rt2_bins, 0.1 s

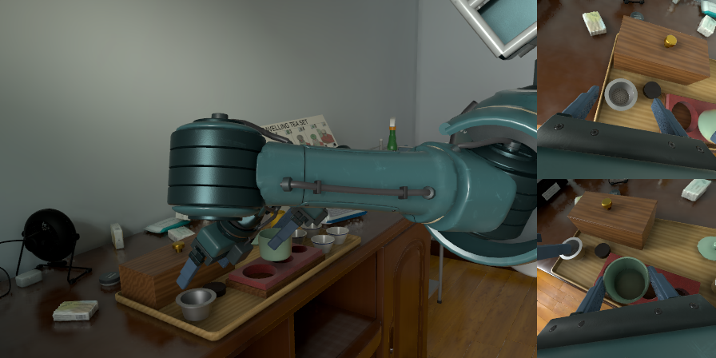R 500 28 100, 59 38 -72, 54 -84 0, 70. L 513 227 97, 63 -2 -77, -1 -100 1, 92. Base. Camera -59 784 438, 59 -78 -22, -80 -59 -4

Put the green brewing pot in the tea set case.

0 129 131 127 128 128 128 111 128 128 128 128 128 128 42 128 128 128
